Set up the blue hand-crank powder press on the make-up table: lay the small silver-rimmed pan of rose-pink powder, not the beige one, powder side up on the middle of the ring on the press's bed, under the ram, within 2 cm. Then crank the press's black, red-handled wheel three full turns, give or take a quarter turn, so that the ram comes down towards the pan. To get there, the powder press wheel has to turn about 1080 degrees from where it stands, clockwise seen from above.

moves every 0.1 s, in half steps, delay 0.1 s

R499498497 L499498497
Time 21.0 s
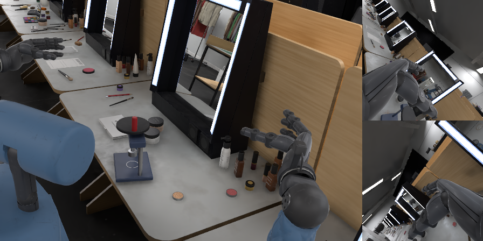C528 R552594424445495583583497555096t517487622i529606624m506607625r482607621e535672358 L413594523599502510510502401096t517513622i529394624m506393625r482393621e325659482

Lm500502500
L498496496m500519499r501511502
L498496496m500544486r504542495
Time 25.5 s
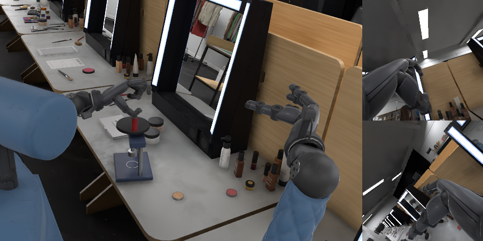C528 R552579424445496583583497555096t517487622i529606623m506607625r482607621e531654350 L484630515589546509459586468030t517485608i527422609m506456574r487459567e353639514

L576564478530504520500
L575560479529506522500
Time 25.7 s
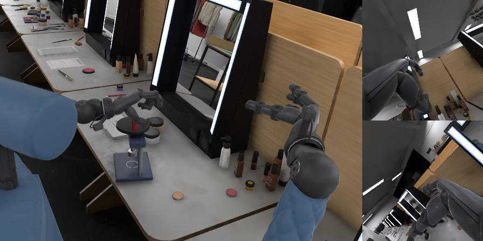C528 R552579423445496583583497555096t517487622i529606623m506607625r482607621e531654350 L492638512585551513452585479030t517485608i527422609m506456574r487459567e362636519

L573558483529506522500e591480524
L572554485529506522500e592478517
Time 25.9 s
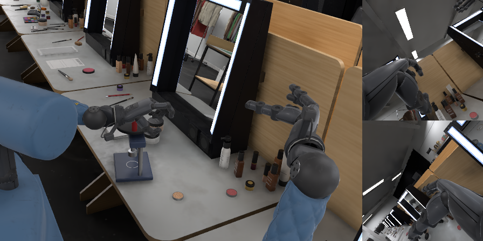C528 R552579424445496583583497555096t517487622i529606623m506607625r482607621e531654350 L501645511581556517445583489030t517485608i527422609m506456574r487459567e371634522

L572552485527506521500e592478513
L571552486527508521500e592476506
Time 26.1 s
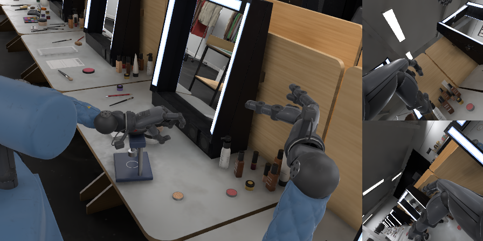C528 R552579423445496583583497555096t517487622i529606623m506607625r482607621e531654350 L509651510577560522438579499030t517485608i527422609m506456574r487459567e381632524

L569548490527508521500e591480500
L564544489527510521500e590474493
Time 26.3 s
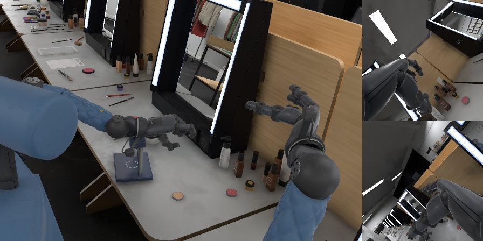C528 R552579424445496583583497555096t517487622i529606623m506607625r482607621e531654350 L515656509573563525434575507030t517485608i527422609m506456574r487459567e391630524

L564548489528510524500e588478489
L565540492527510521500e589476483
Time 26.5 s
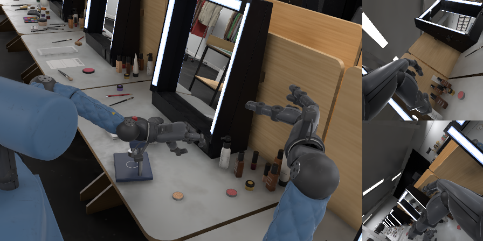C528 R552579424445496583583497555096t517487622i529606623m506607625r482607621e531654350 L524663508568567530427566519030t517485608i527422609m506456574r487459567e400627524

L562544493526512523500
L562540493526512523500
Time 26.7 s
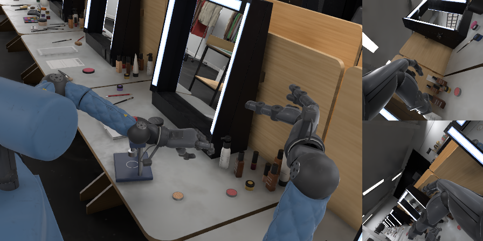C528 R552579423445495583583497555096t517487622i529606623m506607625r482607621e531654350 L531669507564569535423557529030t517485608i527422609m506456574r487459567e409625522

L558540493525512520500
L555546493525512520500
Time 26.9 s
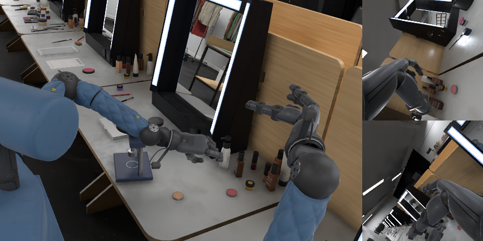C528 R552579423445496583583497555096t517487622i529606623m506607625r482607621e532654350 L538673507560570539420547538030t517485608i527422609m506456574r487459567e418621519

L554550495527512521500
L554550495527514521500
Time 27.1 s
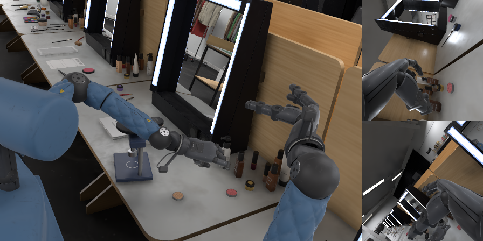C528 R552579423445496583583497555096t517487622i529606623m506607625r482607621e532654350 L543678507557571542419539544030t517485608i527422609m506456574r487459567e427619515

L551552496524514519500
L543552498520512517500
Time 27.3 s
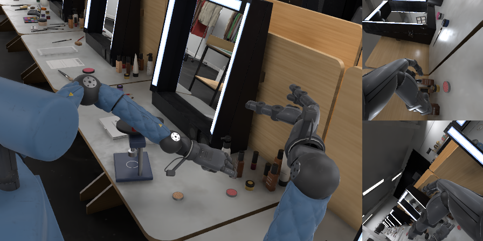C528 R552579423445495583583497555096t517487622i529606623m506607625r482607621e532654350 L550685506553571547419525553030t517485608i527422609m506456574r487459567e436618510

L532548501515508514500
L520538502509506508500
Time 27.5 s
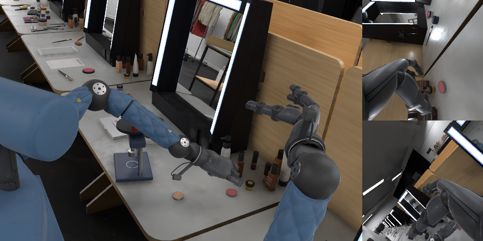C528 R552579423445495583583497555096t517487622i529606623m506607625r482607621e532654350 L555691507551570550420516558030t517485608i527422609m506456574r487459567e444620504

L508524502
L501510503
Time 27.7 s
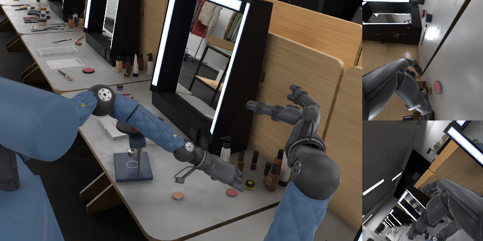C528 R552579423445495583583497555096t517487622i529606623m506607625r482607621e532654350 L557695507550570551421513560030t517485608i527422609m506456574r487459567e448622501

L498500499
hold
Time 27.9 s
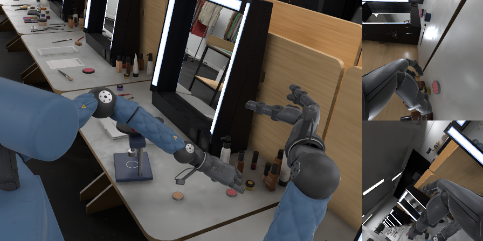C528 R552579423445496583583497555096t517487622i529606623m506607625r482607621e532654350 L557696507550570551421513560030t517485608i527422609m506456574r487459567e448624501

hold
hold
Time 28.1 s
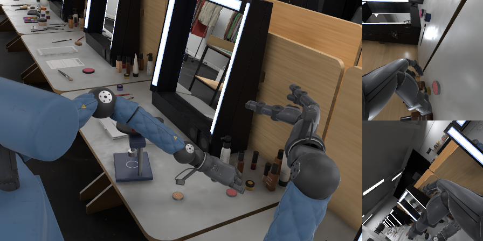C528 R552579423445495583583497555096t517487622i529606623m506607625r482607621e532654350 L557696507550570551421513560030t517485608i527422609m506456574r487459567e448624501

hold
L496496500
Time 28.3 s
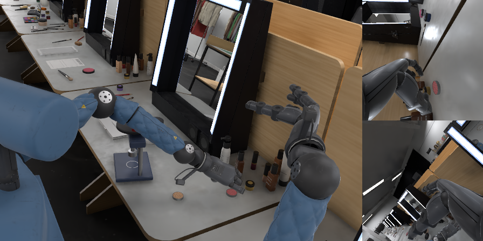C528 R552579423445495583583497555096t517487622i529606623m506607625r482607621e532654350 L557696507550570551421513560030t517485608i527422609m506456574r487459567e448624501

L496494500
hold
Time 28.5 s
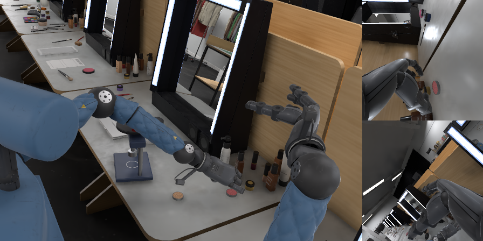C528 R552579423445495583583497555096t517487622i529606623m506607625r482607621e532654350 L557696507550570551421513560030t517485608i527422609m506456574r487459567e448624502

hold
hold
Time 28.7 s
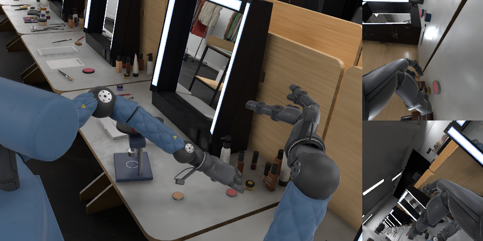C528 R552579423445495583583497555096t517487622i529606623m506607625r482607621e532654350 L557696507550570551421513560030t517485608i527422609m506456574r487459567e448624502

L503510511
L508526521503500499500
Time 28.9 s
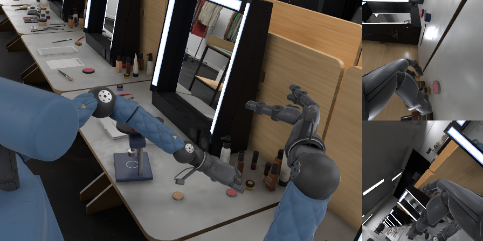C528 R552579423445495583583497555096t517487622i529606623m506607625r482607621e532654350 L557696507550570551421513560030t517485608i527422609m506456574r487459567e448624502

L507536520
L503534511
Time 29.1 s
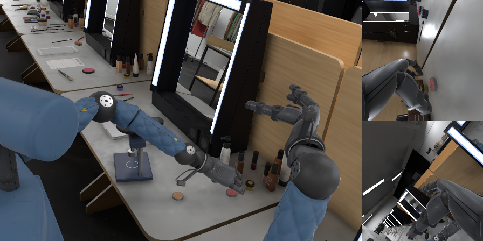C528 R552579423445495583583497555096t517487622i529606623m506607625r482607621e532654350 L558700510550570552421512560030t517485608i527422609m506456574r487459567e449628502

L500528504
L497522501
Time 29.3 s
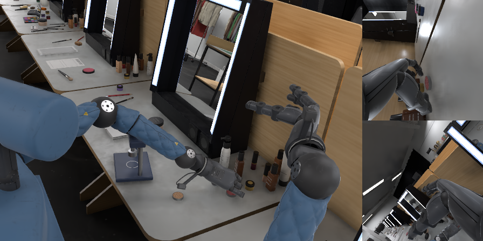C528 R552579423445495583583497555096t517487622i529606623m506607625r482607621e532654350 L559704511550570552421512560030t517485608i527422609m506456574r487459567e449632502

L497510498
hold
